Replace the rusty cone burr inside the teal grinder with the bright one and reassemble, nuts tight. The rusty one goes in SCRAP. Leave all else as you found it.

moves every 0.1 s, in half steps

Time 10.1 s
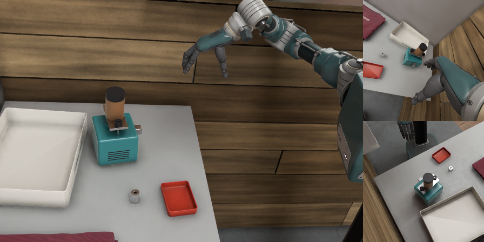C537 R532651518500600500401500511096t515488623i521606624m504606625r487607622l472604602e601643573

R503498497
R503504497
R503516497e504518502
R503534497e504534502
R501548499e504548502
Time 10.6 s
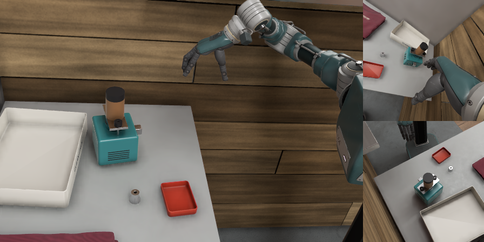C537 R532655517500600500401500511096t515488623i521606624m504606625r487607622l472604602e602646573

R501556499e507552502
R502548496e506546503
R502542496e504544502
R500534497e501536501
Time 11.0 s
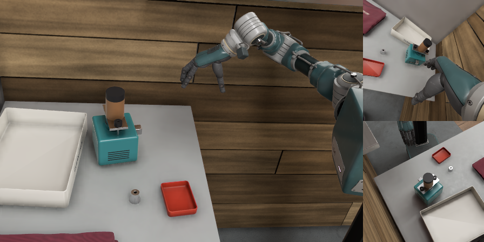C537 R532665518500600500401500511096t515488623i521606624m504606625r487607622l472604602e602655573

R501540499e504542502
R503542497e504542502
R503536497e500544500
R503520497e500530500
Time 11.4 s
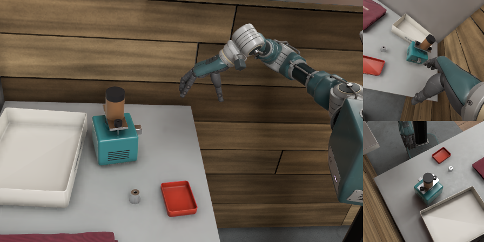C537 R532673518500600500401500511096t515488623i521606624m504606625r487607622l472604602e602664573

hold
hold
hold
R501500499
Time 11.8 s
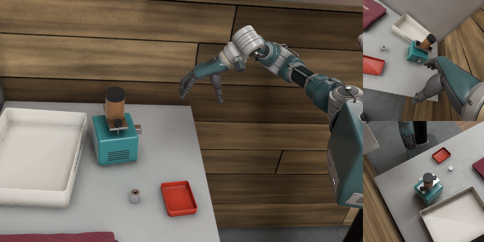C537 R532674518500600500401500511096t515488623i521606624m504606625r487607622l472604602e602665573

hold
R503498497500498500500
R511498495500494500500
R523494492500486500500
R540492487500474500500
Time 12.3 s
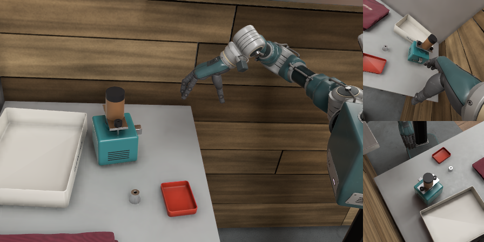C537 R534674517500600500400500507096t515488623i521606624m504606625r487607622l472604602e603665574

R553488483500466500500
R553490483500466500500
R543490487500472500500
R524494491500482500500
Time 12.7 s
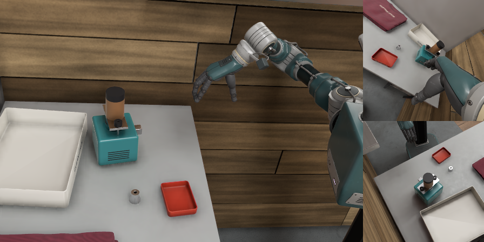C537 R544672515500600500401500485096t515488623i521606624m504606625r487607622l472604602e611664577

R513498493500490500500
hold
hold
R503498497
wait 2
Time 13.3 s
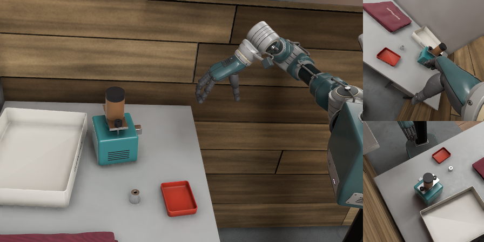C537 R545671514500600500402500481096t515488623i521606624m504606625r487607622l472604602e612664577

hold
hold
R502498496
hold
hold
R503498497
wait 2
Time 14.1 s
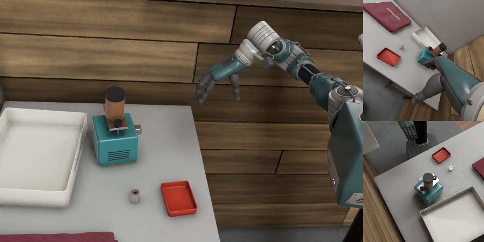C537 R545671514500600500402500481096t515488623i521606624m504606625r487607622l472604602e612663577

B503502499
B511505498
B521511496
B532516494
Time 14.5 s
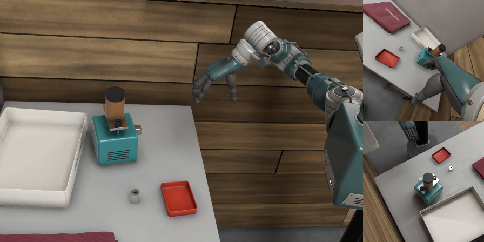C537 R541671513499600500402499481096t515488623i521606624m504606625r487607622l472604602e609663576

B541521492
B548524490
B553526489
B557528488
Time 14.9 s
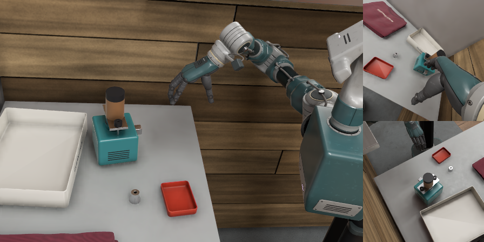C537 R522671508500600500401500484096t515488623i521606624m504606625r487607622l472604602e593664570

B558529488
B557529488
B554527489
B550525489
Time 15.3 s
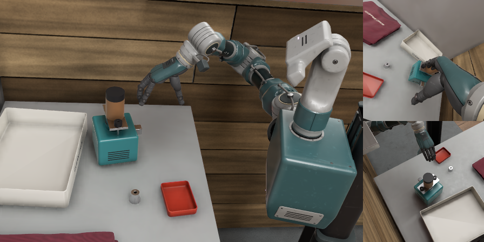C537 R499671503500600500401500487096t515488623i521606624m504606625r487607622l472604602e573663563

B544522490
B536518492
B527513495
B517508497
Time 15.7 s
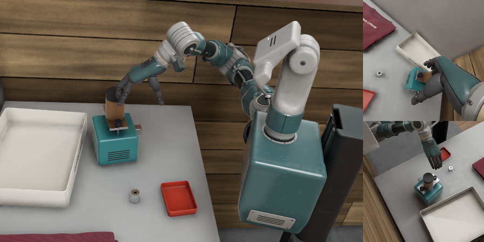C537 R486671501500600500401500489096t515488623i521606624m504606625r487607622l472604602e560663558

hold
hold
hold
hold
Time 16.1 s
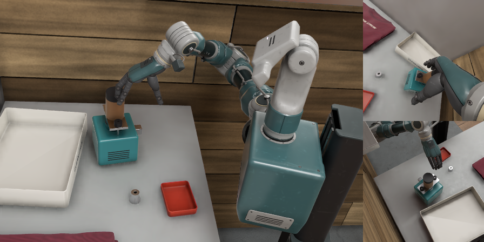C537 R486671501499600500401499490096t515488623i521606624m504606625r487607622l472604602e558663558

hold
hold
hold
hold
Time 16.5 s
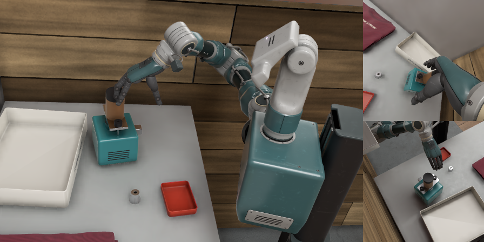C537 R485671501500600500401500490096t515488623i521606624m504606625r487607622l472604602e558663558

R501498499
R496494501500502500500t500506501i500494501m500494500r500494500l500496502
R490490507500506500500t500511501i500489501m500488500r500488500l500491504
R473486523500516500500t500508501i500493501m500488500r500489500
R455484540500526500500t500506500i500495500m500495500r500495500
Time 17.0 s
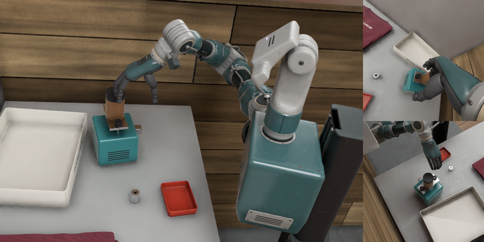C537 R484670502500600500400500492086t515496624i521597626m504598625r488598622l472598605e556663557

R436488555500534500500t500507501i500497500m500499500r500498500l500498501
R429494562501538501500t501527500i500486501m500494500
R432504559501536501500t500504500i500499500m500499500
R445510550501530501500t500494499
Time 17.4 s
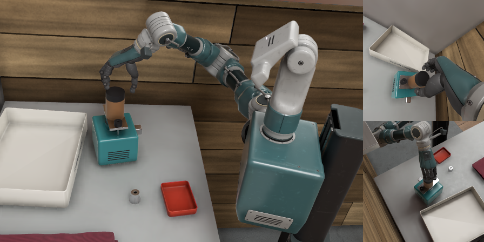C537 R471668514500600500401500516062t515513625i521588626m504592625r488594622l472595607e549664556

R464516532501522501500
R481518515501512501500
R493514504
hold
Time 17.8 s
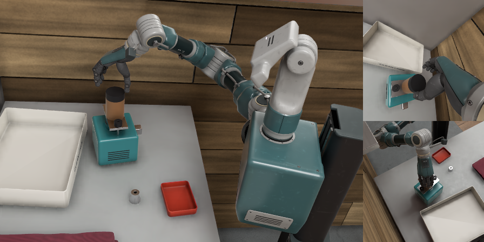C537 R464672520500600500404500529077t515501624i521593626m504593625r488594622l472595607e547665555

R501502499
hold
hold
hold
R506502494
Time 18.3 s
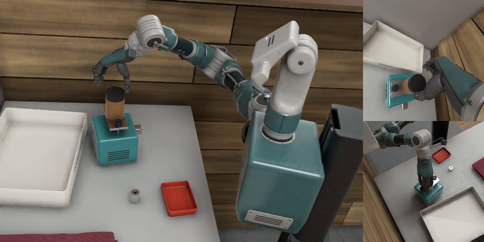C537 R464672520499600500404500528077t515501624i521593626m504593625r488594622l472595607e547665555

R510510493
R510522493
R507534496
R503542497
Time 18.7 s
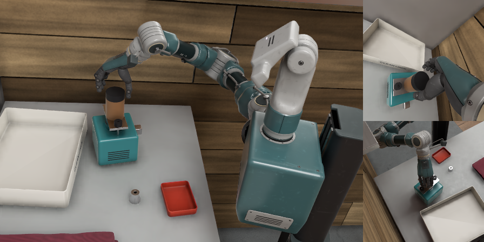C537 R465678520499600500404499528077t515501624i521593626m504593625r488594622l472595607e550666556

R501546499t500503500i500498500m500497500r500497500l501490502
R502540496t500505500i500496500m500495500r500495500l501488502
R502530496t500505500m500495500r500495500l500490502
R503516497500502500500t500505500i500496500m500495500r500495500l500493501
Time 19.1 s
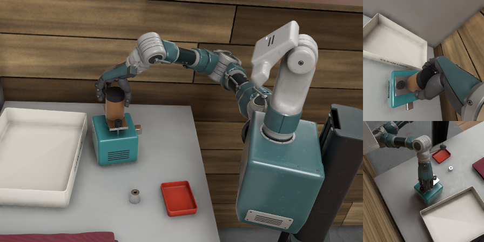C537 R465685520499600500404499528069t515505624i521589626m504589625r488589622l472583609e553669556

R501508499t500505500i500496500m500495500r500495500l500494500
Rt500505500i500496500m500495500r500495500
Rt500505500i500496500m500495500r500495500l500496500
Rt499500500i500496500m500495500r500495500l500495500
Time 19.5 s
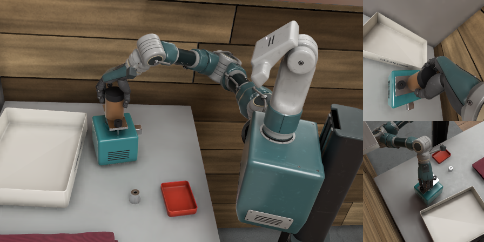C537 R465686520500600500404500529058t515511624i521584626m504582625r488583622l473577609e553669556

Rt500499500i500496500m500495500r500495500l500495500
Rt500498500i500495500m500495500r500495500l500495500
Ri500495500m500499500r500495500l500495500
Ri500495500m500501500r500495500l500495500
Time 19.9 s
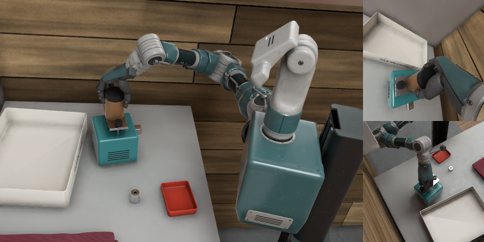C537 R465686520500600500404500529055t515508624i521579626m504579626r488577622l472570609e553669556

Ri500495500r500495500l500495500
Rt500505500i500498500m500499500l500506500
Rt501514499i500495499m500496499
Rt501522498i500491499m500494499
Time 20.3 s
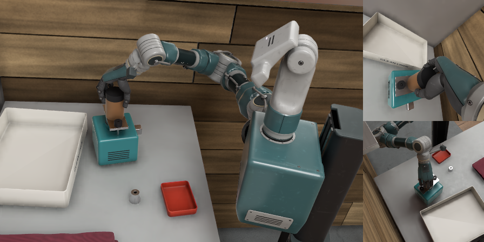C537 R465686520500600500404500529053t515510624i521578626m504579625r488573622l472573609e553669556

Rt501523497i500488498m500494499
Rt501523497i499485498m500491499r500499500l500499500
Ri499484497m500491498r500498500l500498500
hold
Ri500485497
R503496497
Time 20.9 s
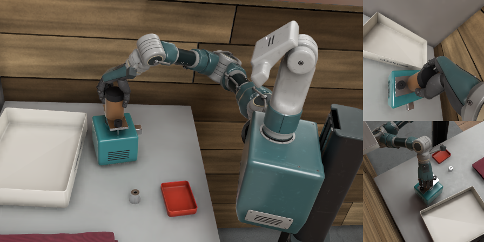C537 R465686520500600500404500529050t515512624i521577626m504578625r488571622l472573609e553669556

R503486497
R503474497
R500460500
R499448501
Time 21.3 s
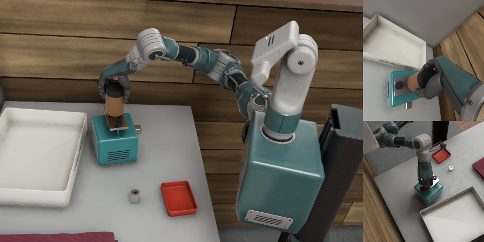C537 R465681520500600500404500529050t515512624i522577626m504578625r488571622l472573609e552668556

R495442513500506500500
R491446525500512500500
R485460545500520500500
R480480563500526500500
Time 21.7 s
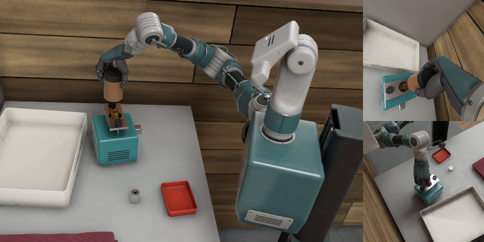C537 R463671527500600499408500538050t515512624i522577626m504578625r488571622l472573609e548665555

R475502576501532499500
R474524583503534500500
R473548581501534501500
R475570579501532501500t503523496i499486497
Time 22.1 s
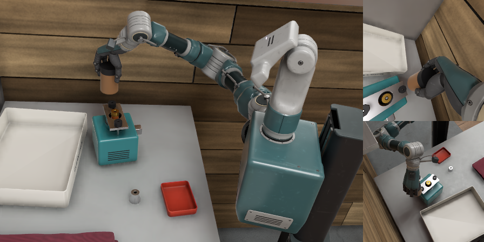C537 R457678543500600500419500559050t515512624i522577626m504578625r488571622l472573609e548666555

R477586569501530501500
R483592555501524501500
R489594538500518500500
R495594524500510500500
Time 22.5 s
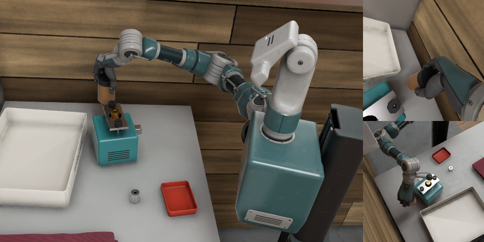C537 R454697554500600500429501570050t516512624i521577625m504578625r488571622l472573609e550670555

R498592510
R500590503501502501500
R501580499
R503570497
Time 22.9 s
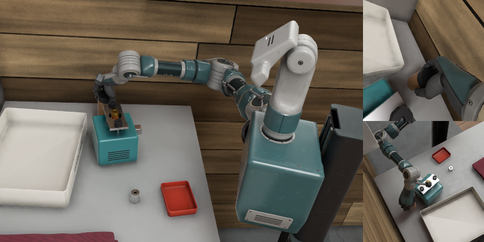C537 R453715555500600500430500571050t516512624i521577625m504578625r488571622l472573609e553675555

R502552496t500523497
R502536496
R502522496500500500500
R503510497
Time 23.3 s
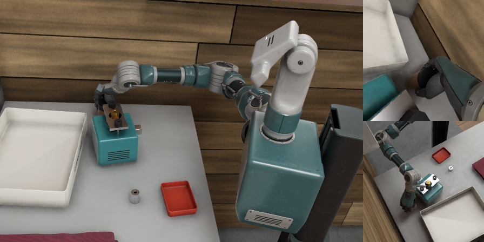C537 R453722555500600500430500571050t515512625i521577625m504578625r488571622l472573609e554678555

R501502499
hold
R500500497t501512499i499493499m500496499
Rt500501500i500500501m500500501
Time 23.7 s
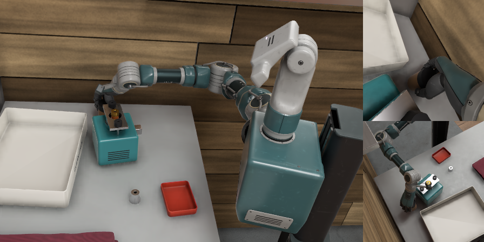C537 R453722555500600500430500571051t515511625i521577625m504578625r488571622l472573609e554678555

Rt500499500i500501500m500501500r500501500l500501500
R503500497t500499500i500501500m500502500r500502500l500502500
Rt500498500i500502500r500503500l500503500
Rt500498500i500502500m500503500r500504500l500504500
